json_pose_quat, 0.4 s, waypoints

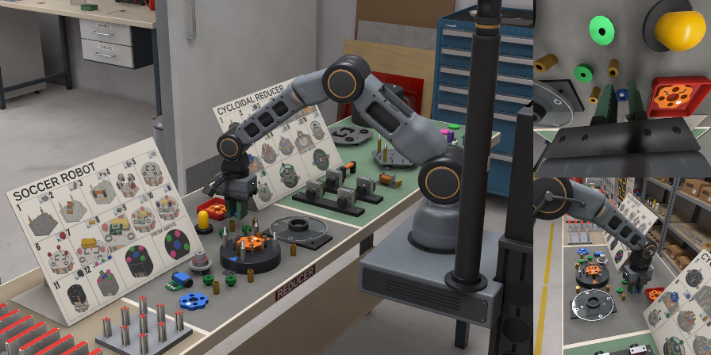R 567 115 38, -1 0 -100, 100 8 -1, 19. Base. Camera -544 1677 899, 51 -78 -37, -84 -54 -2
{"arm": {"position": [0.567, 0.115, 0.038], "rotation": [0.001, -0.678, -0.735, 0.004], "gripper": 0.019}, "base": [0.000, 0.000, 0.000]}

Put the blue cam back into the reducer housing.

{"arm": {"position": [0.513, 0.174, 0.118], "rotation": [0.001, -0.699, -0.715, 0.006], "gripper": 0.016}}
